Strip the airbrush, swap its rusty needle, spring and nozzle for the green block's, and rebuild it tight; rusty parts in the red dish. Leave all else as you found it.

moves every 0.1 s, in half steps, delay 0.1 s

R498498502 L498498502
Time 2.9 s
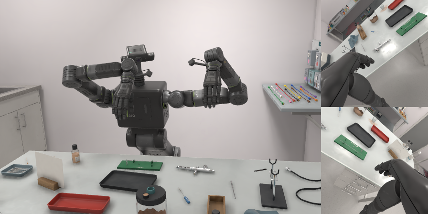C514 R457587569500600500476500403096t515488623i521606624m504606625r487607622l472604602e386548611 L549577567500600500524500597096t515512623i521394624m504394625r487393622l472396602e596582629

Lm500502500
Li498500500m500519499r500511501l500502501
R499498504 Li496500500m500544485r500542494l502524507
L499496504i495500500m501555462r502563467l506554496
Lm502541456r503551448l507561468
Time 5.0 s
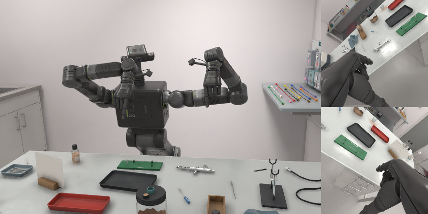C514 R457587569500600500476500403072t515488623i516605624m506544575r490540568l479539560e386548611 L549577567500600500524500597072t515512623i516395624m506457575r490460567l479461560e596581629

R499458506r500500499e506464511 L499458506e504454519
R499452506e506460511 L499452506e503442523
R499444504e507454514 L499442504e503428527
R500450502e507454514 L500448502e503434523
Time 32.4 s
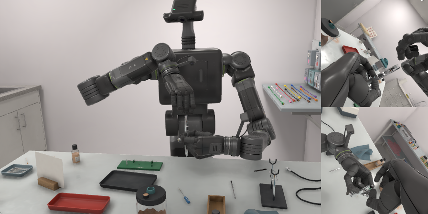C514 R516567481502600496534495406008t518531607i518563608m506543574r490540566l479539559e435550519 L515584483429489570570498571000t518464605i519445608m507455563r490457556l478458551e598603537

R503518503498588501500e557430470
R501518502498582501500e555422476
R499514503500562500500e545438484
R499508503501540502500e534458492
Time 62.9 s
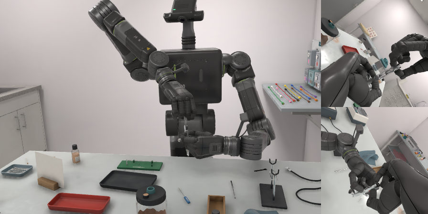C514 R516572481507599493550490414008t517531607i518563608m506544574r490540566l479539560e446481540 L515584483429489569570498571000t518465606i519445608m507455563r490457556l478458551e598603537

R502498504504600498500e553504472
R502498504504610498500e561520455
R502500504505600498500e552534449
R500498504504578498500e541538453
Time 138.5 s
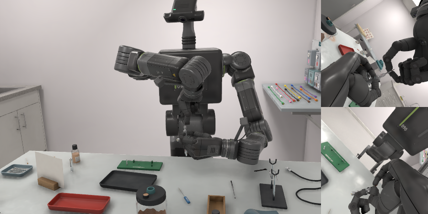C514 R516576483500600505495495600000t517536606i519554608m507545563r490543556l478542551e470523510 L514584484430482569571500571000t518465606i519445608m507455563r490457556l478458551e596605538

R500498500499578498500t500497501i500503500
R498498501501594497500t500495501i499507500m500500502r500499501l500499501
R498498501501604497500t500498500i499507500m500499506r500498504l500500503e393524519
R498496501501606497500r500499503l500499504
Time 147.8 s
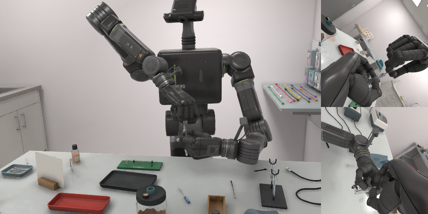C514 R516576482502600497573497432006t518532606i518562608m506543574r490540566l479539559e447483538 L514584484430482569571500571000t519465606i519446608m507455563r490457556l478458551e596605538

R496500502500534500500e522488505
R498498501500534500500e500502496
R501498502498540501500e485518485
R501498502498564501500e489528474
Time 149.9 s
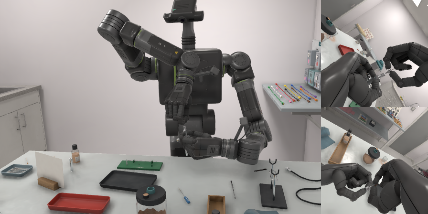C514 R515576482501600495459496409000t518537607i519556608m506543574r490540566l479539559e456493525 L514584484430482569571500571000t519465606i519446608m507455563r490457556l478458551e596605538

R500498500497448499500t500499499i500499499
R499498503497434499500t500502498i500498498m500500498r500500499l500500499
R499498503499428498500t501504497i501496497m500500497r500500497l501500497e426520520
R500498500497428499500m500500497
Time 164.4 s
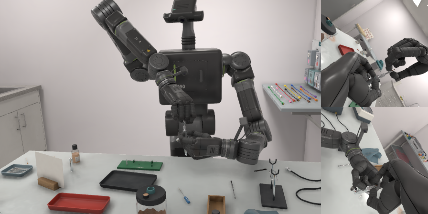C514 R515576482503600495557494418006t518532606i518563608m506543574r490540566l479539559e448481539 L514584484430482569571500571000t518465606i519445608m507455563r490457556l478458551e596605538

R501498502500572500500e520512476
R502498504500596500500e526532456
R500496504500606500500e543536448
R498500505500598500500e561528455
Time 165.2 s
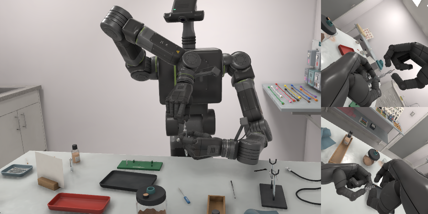C514 R515575482498600494458493410006t518532606i518563608m506543574r490540566l479539559e459491526 L514584483430482569571500571000t518465606i519445608m507455563r490457556l478458551e596605538

hold
hold
hold
R501498502501498502500t500503500i501497499e496508495
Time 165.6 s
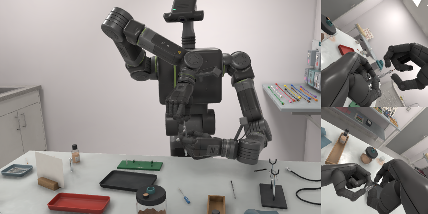C514 R515575483497600494455493411006t518532606i518563608m506543574r490540566l479539559e460491526 L514584484430482569571500571000t518465606i519445608m507455563r490457556l478458551e596605538

R501498502499496503500t500505500i501494499e492514492
R501498502499494503500i501495500e488516492
R499496503501490502500i500495500e482514495
R499496503500478500500i500495500
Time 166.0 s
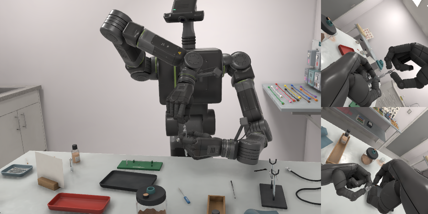C514 R515575482496600493458492410000t518536606i519558608m506543574r490540566l479539559e459494524 L514584484430482569571500571000t518465606i519445608m507455563r490457556l478458551e596605538

R501498502500464500500t500501500i501495500
R498498501500448500500t500502500i501495500
R498498501500436500500t500499499i500499499
R500498500500428500500t500502498i500498498m500500499r500500498l500500499e426516520
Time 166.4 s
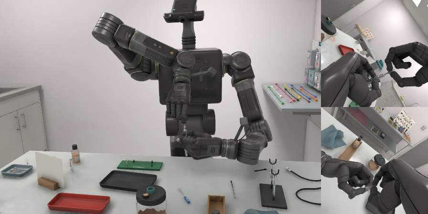C514 R515575482498600493486493401000t518537607i519553609m506543574r490540566l479539559e451496525 L514584484430482569571500571000t518465606i519445608m507455563r490457556l478458551e596605538

R501498502500428500500t501504497i501496496m500500497r500500497l500500497
R501498502500428500500
R501500502503426501500t501505498i501495497m500500497r500500497l501500497
R501498502503426501500t500504499i500495498m500500497r500500497l501501498e456518520 Lt503480488
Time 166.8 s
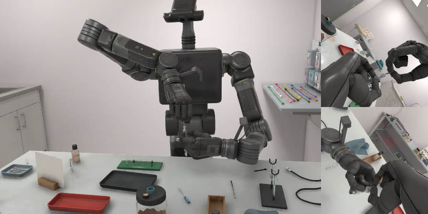C514 R515575482501600493537493407000t518537605i520554608m506543571r490540563l479540557e436500529 L514584484430482569571500571000t518465606i519446608m507455563r490457556l478458551e596605538

R503498501501428502500t500505498m500500497l501501498
R503498501500432500500m500500497r500500497l500500498
R503498501500434500500i501495497m500500497l500500498e466560493
R503498501500432500500m500500497r500501497l500500498e467596480
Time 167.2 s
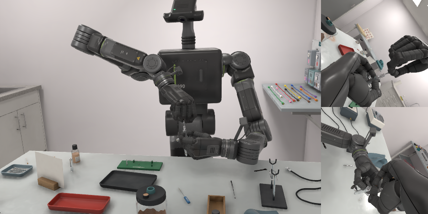C514 R516575482503600496577495436000t518537606i519554608m506543568r490540560l479540554e429504532 L514584484430482569571500571000t518465606i519446608m507455563r490457556l478458551e596605538

R502498504500430500500
R502498504500426500500t500504498m500500497r500501498l500501498
R503498503500426500500m500501498r500501498
R504498505500424500500t501505498m500501498
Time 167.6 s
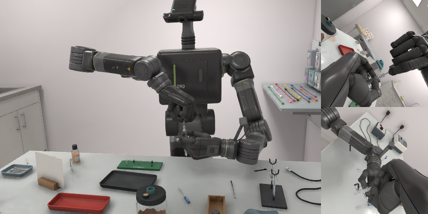C514 R516575482505600498598495481000t518537606i519554608m506544564r490541557l479541552e424521528 L514584483430482569570500571000t518465606i519446608m507455563r490457556l478458551e596605538

R504500505501424502500m500501499r499501499l500501499
R504500505501426502500m500501499r499502499e550524465
R504498505501426502500t500504498
R503498503498426501500
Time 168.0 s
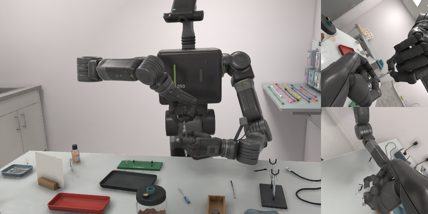C514 R516575482505600501594495533000t518537606i519554608m506545563r490542556l478542551e432530521 L514584484430482569571500571000t518465606i519446608m507455563r490457556l478458551e596605538

R502500504498428501500
R502498504501428502500t501504498e571502473
R501498506501426502500
R502498505501426502500e580486478
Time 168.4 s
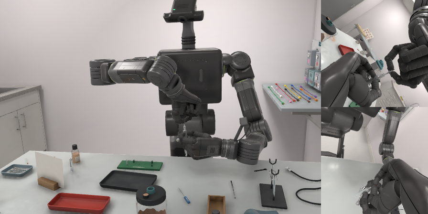C514 R516575483503600504560495580000t518537606i519553608m506545563r490543556l478542551e450532513 L514584484430482569571500571000t518465606i519446608m507455563r490457556l478458551e596605538

R500498504499428503500
R500498504499428503500t500505498
R500500504499428503500e570488491
R499500503499436503500e563460498
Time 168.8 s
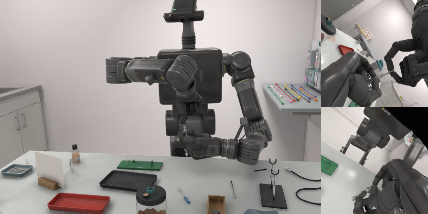C514 R517575483501600505518495598000t518537606i519553608m506545563r490543556l478542551e460531510 L514584484430482569571500571000t518465606i519446608m507455563r490457556l478458551e596605538

R497498503499448503500e554446502
R497498503499468503500t500504499e538460503
R497498503501486502500t501502500i501496498
Rt500501500i500497498m500499502r500499502l501499502
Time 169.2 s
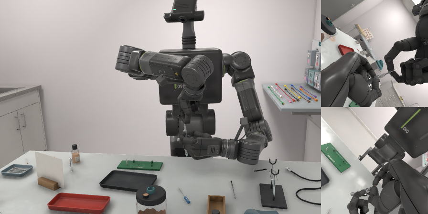C514 R516575484498600505487495599000t518537606i519553608m506545563r490543556l478542551e471523510 L514584484430482569571500571000t518465606i519446608m507455563r490457556l478458551e596605538

Rm500499503r500499503l501499503
Rt500502499m500499504r500499503l501499503
hold
Ri500498499r500500501
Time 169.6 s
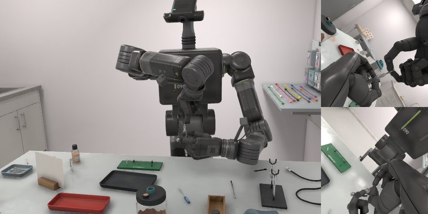C514 R516575483498600505486494599000t518536606i519553608m506544566r490542559l479541553e472522510 L514584483430482569571500571000t518465606i519446608m507455563r490457556l478458551e596605538

Rt500501500i500499500m500500499
R501500502499504498500t500499500i500501500r500500499l500500499
R500500500499514498500
R498498501499528498500t500498500i500502500
R499498503500550500500t500497500i500503500
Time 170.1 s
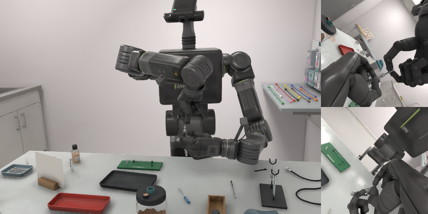C514 R516575483499600505491495599000t518535606i519554608m506544565r490542559l478541553e471523510 L514584484430482569571500571000t518465606i519446608m507455563r490457556l478458551e596605538

R499498503500572500500t500495501i499504500e442498506
R498498501499590498500t500496500i499507500m500500504r500499503l500500502
R497498499499600498500t500499500m500500506r500499505e398506521
R497498499499606498500m500500506r500500504l501497503e388520528
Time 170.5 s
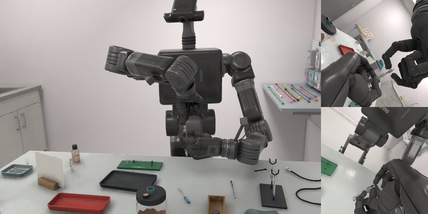C514 R517576483501600505537495593005t518531607i518558608m506544566r490541559l478541553e459523512 L514584483430482569571500571000t518465606i519446608m507455563r490457556l478458551e596605538

R498496501499608498500m500500505r500501503l501498503
R498496501497608499500m500500502r500500502l500499504
R500496500497608499500m500500502r500500502e413466554
R500498500498604496500l500500502
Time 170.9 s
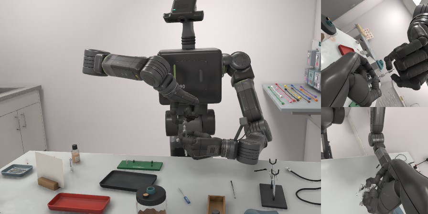C514 R516575482504600502591496542006t518532607i518562608m506543573r490541564l479539557e437524519 L514584483430482569571500571000t518465606i519446608m507455563r490457556l478458551e596605538

R500496500497602497500r500499501e458426554
R499496503497590499500r500499501
R501494502499578498500e521392541
R503498503499568498500
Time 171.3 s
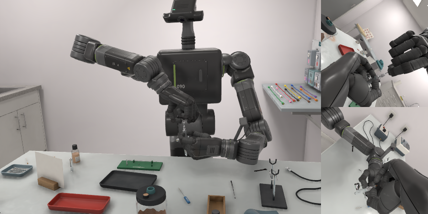C514 R516576482504600498596495472006t518532607i518562608m506543574r490540565l478539559e428510530 L514584484430482569571500571000t518465606i519446608m507455563r490457556l478458551e596605538

R503498501497562499500
R501496502500550500500
R499496503500538500500e583424529
R499498503500532500500e551460517
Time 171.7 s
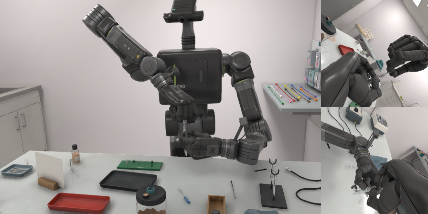C514 R516575482504600495576494435006t518532607i518562608m506543574r490540566l478539559e444485538 L514584484430482569571500571000t518465606i519446608m507455563r490457556l478458551e596605538

R499500503500530500500e517488503
R498498501500532500500
R498498501499532498500
R499498503499544498500
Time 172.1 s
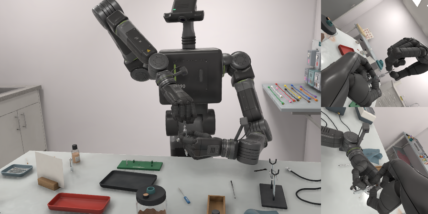C514 R515576482502600495559495419006t518532607i518562608m506543574r490540566l478539559e449480539 L514584484430482569571500571000t518465606i519446608m507455563r490457556l478458551e595605538

R500498504499570498500e513514479
R502496504500594500500e524530461
R502496504500606500500e541538449
R500498504500602500500e553538448
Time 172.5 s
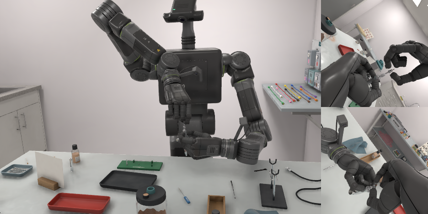C514 R515575482500600493517494402006t518532607i518562608m506543574r490540566l478539559e450484535 L514584484430482569571500571000t518465606i519446608m507455563r490457556l478458551e596605538

R500500504498582501500e547538453
R501500506500558500500e532536464
R500500504500530500500
hold
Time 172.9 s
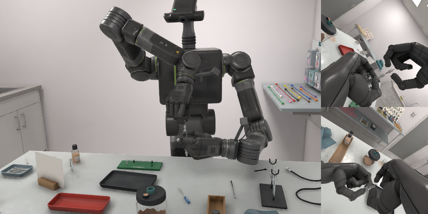C514 R515575482497600494458493409006t518532607i518562608m506543574r490540566l478539559e459492526 L514584483430482569571500571000t518465606i519446608m507455563r490457556l478458551e596605538

hold
hold
R499498503
hold
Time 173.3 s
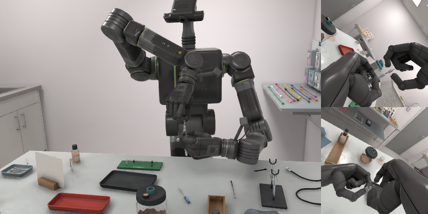C514 R515575482497600494455493411006t518532607i518562608m506543574r490540566l478539559e460492525 L514584484430482569571500571000t518465606i519446608m507455563r490457556l478458551e596605538

Rt500505500i501495500
R499496503502498499500
R499496503502496499500i501495500
R499496503502492499500i500495500
R501498502502486499500t500501500i500495500
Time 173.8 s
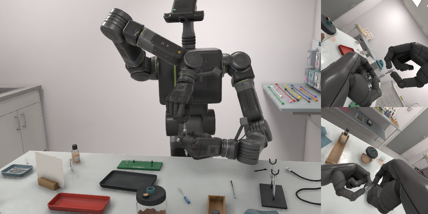C514 R515575482497600495456494410000t518536607i519557608m506543574r490540566l478539559e459492525 L514584484430482569571500571000t518465606i519446608m507455563r490457556l478458551e596605538

R501498502500476500500t500501500i500495500
R500498500500462500500t500498499i500499499
R498498501499444498500t500501498i500498498m500500499
R498498501499432498500t501504497i501496497m500500497r500500497l501501498
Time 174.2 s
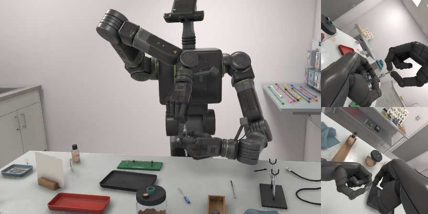C514 R515575482498600495472495404000t517536607i519554609m507543574r490540566l478539559e454493526 L514584484430482569571500571000t518465606i519446608m507455563r490457556l478458551e596605538

R499498503500428500500i501495497e428518519
R501496502500426500500i501495497m500500497r500500497l501501497
R503496501499426498500t500504498m500500497r500500497e437522521
R503498501499428498500m500500497l500500498
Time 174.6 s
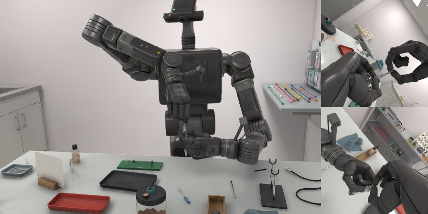C514 R515575482501600495522495403000t518537605i519553608m507544571r490540563l479540557e439497530 L514584484430482569571500571000t518465606i519446608m507455563r490457556l478458551e596605538

R503498501500430500500i501494497m500500497r500500497l500500498
R503498503500430500500m500500497r500500497l500500498
R503496501500434500500e464546498
R503496501497434499500i501495497m500500497r500501497l500501498e461582487
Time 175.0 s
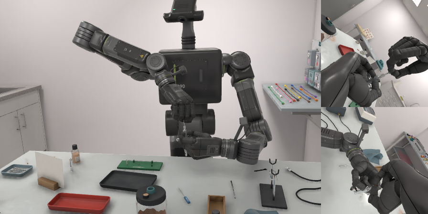C514 R515575482503600496566495425000t517536606i519553608m507544567r490540560l479540554e430502533 L514584484430482569571500571000t518465606i519446608m507455563r490457556l478458551e596605538

R501496502497430499500e467600480
R500500504500428500500
R502498504500426500500t501505498m500501498r500501499l500501498
R504498505500426500500
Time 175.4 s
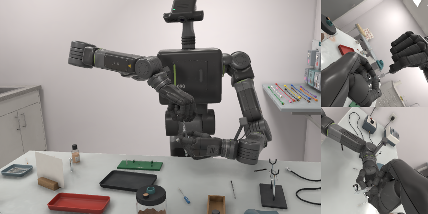C514 R516575482505600498593494464000t517536606i519553608m507544564r490541557l478541552e424519529 L514584484430482569570500571000t518465606i519446608m507455563r490457556l478458551e596605538

R506498504500424500500
R504498505498426501500r499501499e546532462
R504498505498426501500
R502498504500428500500
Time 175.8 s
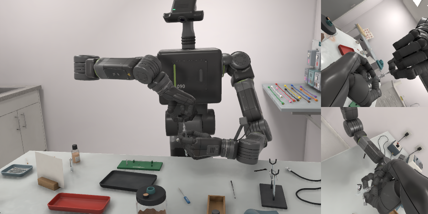C514 R516575482506600501598494517000t517536606i519553608m507545563r490542556l478542551e430529522 L514584484430482569571500571000t518465606i519446608m507455563r490457556l478458551e596605538

R502500504500428500500e567514464
R502498504500426500500
R502498505498428501500
R502498505498428501500e576496475 Le499500498
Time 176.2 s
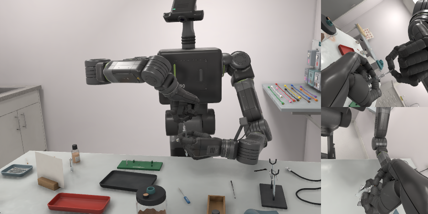C514 R516575482505600504577494564000t517536606i519553608m507545563r490542556l478542551e443532515 L514584484430482569571500571000t518465606i519446608m507455563r490457556l478458551e596605538

R500498504498428501500e576482479
R500496504501426502500
R500496504501426502500
R500496504500428500500e569476493
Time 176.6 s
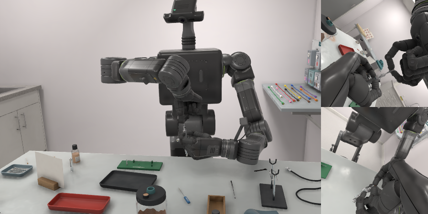C514 R516575483503600506535494594000t517536606i519553608m507545563r490542556l478542551e458531511 L514584484430482569571500571000t518465606i519446608m507455563r490457556l478458551e596605538

R497498503498438501500e557450501
R497496503498452501500e549440507
R497498503500472500500
R499496503e515482504
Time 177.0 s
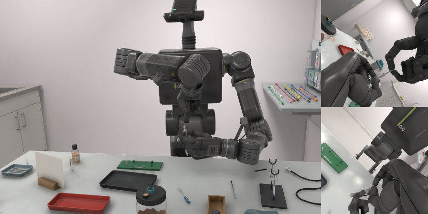C514 R516574483500600506491494599000t517536606i519553608m507545563r490542556l478542551e470523510 L514584483430482569571500571000t518465606i519446608m507455563r490457556l478458551e596605538

R499494503
hold
hold
R499490503
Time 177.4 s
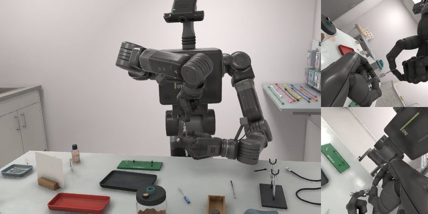C514 R516574483500600506486494599000t517536606i519553608m507545563r490542556l478542551e472520511 L514584483430482569571500571000t518465606i519446608m507455563r490457556l478458551e596605538

R499482503t501504499r500501500e506484504
R499476503t501503499i501496498m500500501l500500501e510474507
R499478503r500500501e510476507
R499486503i500497498m500500502r500499502l501499502
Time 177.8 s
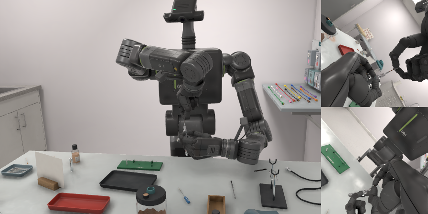C514 R516571483500600506486494599000t518536606i519553608m507545563r490543556l478542551e473517512 L514584483430482569571500571000t518465606i519446608m507455563r490457556l478458551e596605538

Rt500502499m500500503r500499502
Rr500499502l501499502
Ri501497499m500499503r500500502
Rr500500502l500500502
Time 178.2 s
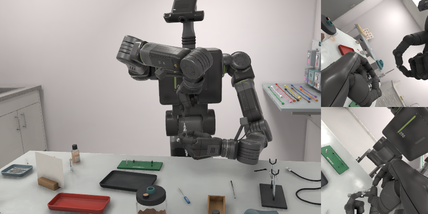C514 R516569483500600506487494599000t518536606i519553608m507545566r490542558l479541553e473516512 L514584484430482569571500571000t518465606i519446608m507455563r490457556l478458551e596605538

R494498505500504500500
R483498505500512500500m500500501
R460498509498526501500i500498498
R436500513500544500500r500499501e410488514
